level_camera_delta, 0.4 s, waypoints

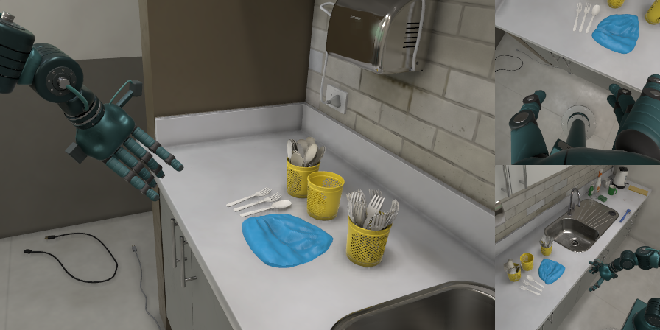R -207 380 780, 33 83 46, 77 5 -64, 106, tips 0 -64 145, 35 103 129, 12 60 147, -12 60 147, -35 103 129. Camera 615, 1 43 90, 100 -3 0

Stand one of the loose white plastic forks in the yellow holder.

R536538549471444466474t500510499i500499500m500482497r500482497l500499500
